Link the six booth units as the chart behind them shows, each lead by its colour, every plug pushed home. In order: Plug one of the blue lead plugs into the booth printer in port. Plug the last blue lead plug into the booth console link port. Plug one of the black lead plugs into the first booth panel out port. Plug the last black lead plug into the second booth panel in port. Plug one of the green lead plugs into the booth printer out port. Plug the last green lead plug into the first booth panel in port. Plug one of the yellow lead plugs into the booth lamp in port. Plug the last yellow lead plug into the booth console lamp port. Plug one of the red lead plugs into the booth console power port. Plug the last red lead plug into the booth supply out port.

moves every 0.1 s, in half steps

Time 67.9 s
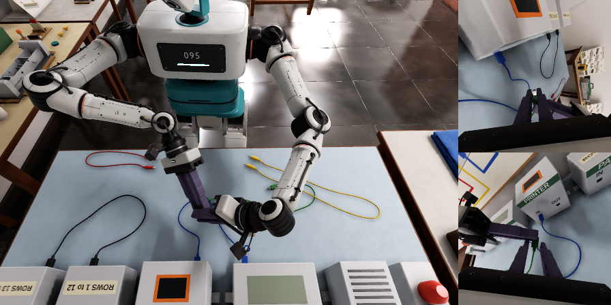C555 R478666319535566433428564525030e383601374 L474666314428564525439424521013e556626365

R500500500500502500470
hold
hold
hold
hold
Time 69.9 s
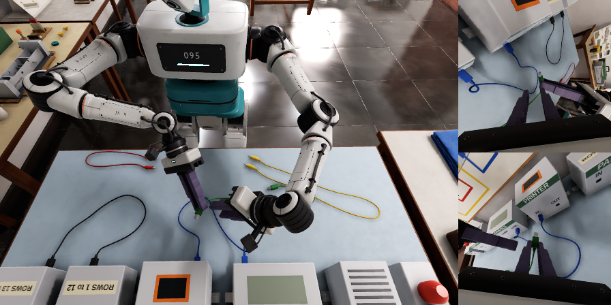C555 R477667319534567434426563525016e383601374 L492662319445577532434437540030e560619365

R460522479511482534500 L590528561472554461500e550474519
R442530473514476546500 L589530562467554464500
R434534468513472555500e532450498 L589530562464554467500
R430536465510472558500 L588528560463554471500
R438536456508474553500 L588532560463552478500
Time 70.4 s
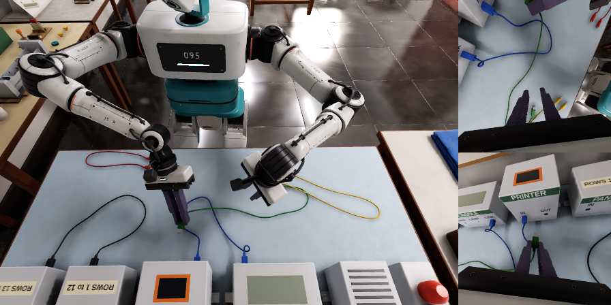C555 R461675311514584447403522510016e389589374 L517670336489598518452479585030e578615375

R451538446505480541500 L588542560466546483500
R469538443502486527500 L574548553474534489500
R487532445499494513500 L552550540490516495500
R497522458e524520491 L528540523
R501508480 L512518508500500500500
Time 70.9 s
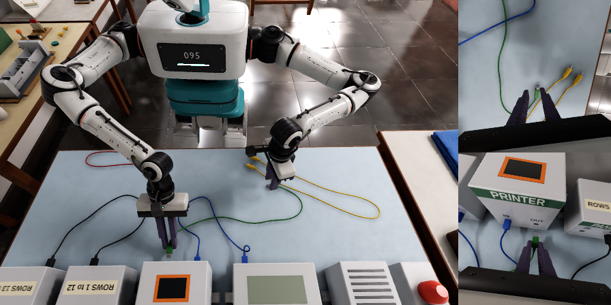C555 R454684297500587451400500500016e398595370 L534682348500600500474500597030e595617392

R500500496
hold
hold
R503500492 L500500500
R504498483
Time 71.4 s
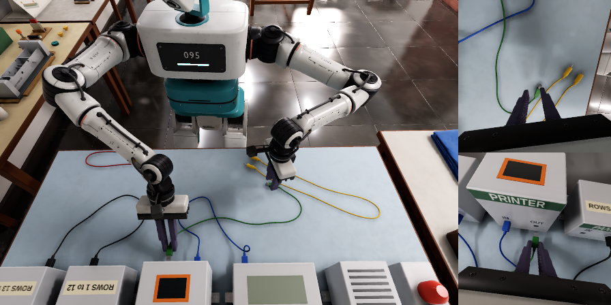C555 R454684295500587450400500500016e399595370 L534682348500600500474500597030e595617392

R504498481
R502498484
R503498486
R501500487
R500500483
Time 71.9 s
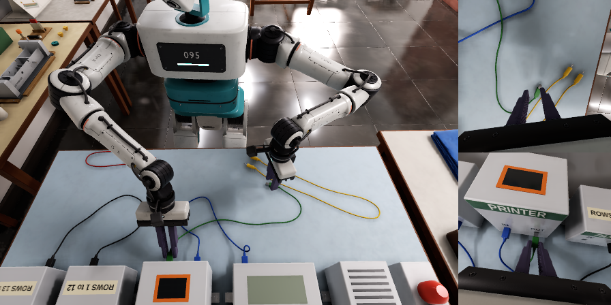C555 R455684291500587450400500500016e401597369 L534682348500600500474500597030e595617392

R499500481
R499500477
R501500474
hold
R500502483
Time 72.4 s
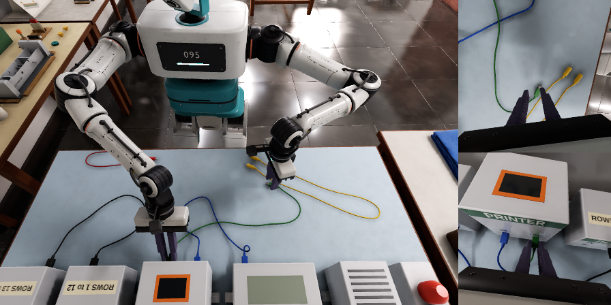C555 R455683288500587451400500500016e404600369 L534682349500600499474501597030e595617392

hold
hold
R500502496 L499502498
R500502504
R500502506
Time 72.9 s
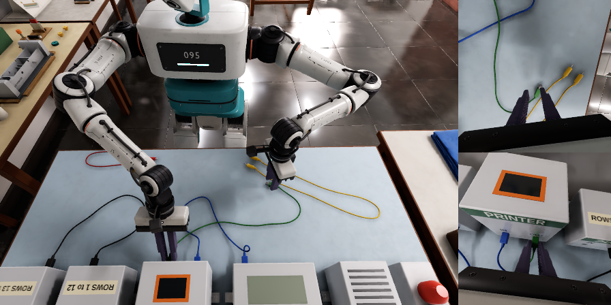C555 R455684288500587450400500500016e403599369 L534682348500600500474500597030e595617392

hold
hold
R500500506502500499514
hold
hold
hold
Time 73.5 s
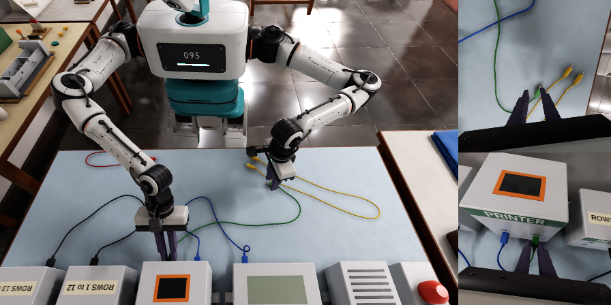C555 R455684288500587450400500500026e402599369 L534682348500600500474500597030e595617392

hold
hold
R500488504e499484503 L501500502502508499500
R500466517 L498500505502520499500
R508448538500504494500 L495500508500536500500
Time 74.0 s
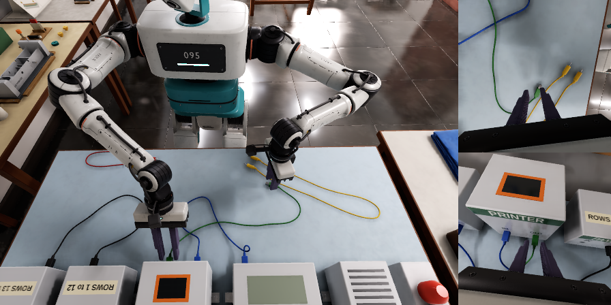C555 R455680290500587450400500500030e401595370 L534682349500600500481500598030e595617392

R520436561501510480500 L494500513500550500500
R534438577499516464500e441454525 L494500513500550500500
R550454584496524450500 L495500510500542500500
R557466585493528443500 L498500507500526500500
R559470584491528443500 L499500503500510500500
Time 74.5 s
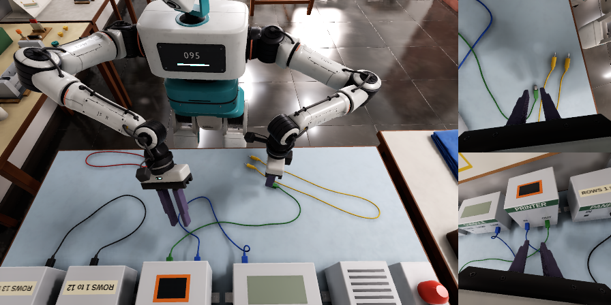C555 R465666311522580444408537516030e385587376 L533682352500600500520500598030e596617393

R553472576491524450500
R542478559490518459500
R526486535494512472500
R511494513
R503500503
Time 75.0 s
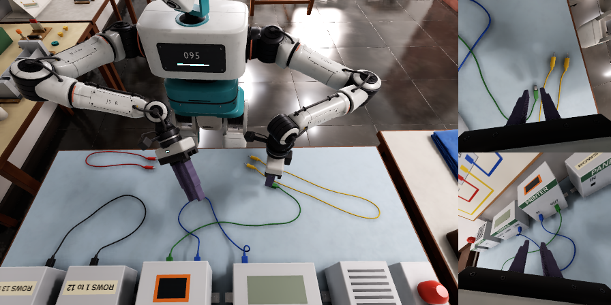C555 R475660324536566435428564525030e379595377 L533682352500600500521500598030e596617392

R500502500500500500500
hold
hold
L501520504500510500495e504500505
R500500500 L502540506500518500500e501504504
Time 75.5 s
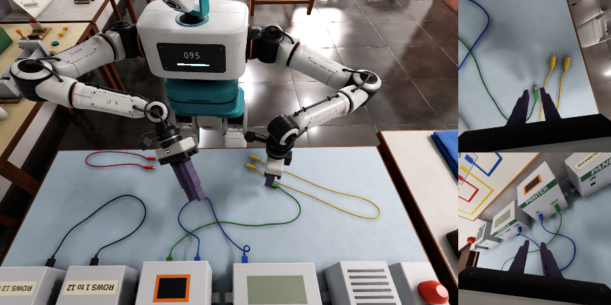C555 R475661324537566435428564525030e379595377 L533684352500600500524500597030e596617393

L502544506500514500500
L501538502
L500526500500502500500
L500514500
hold
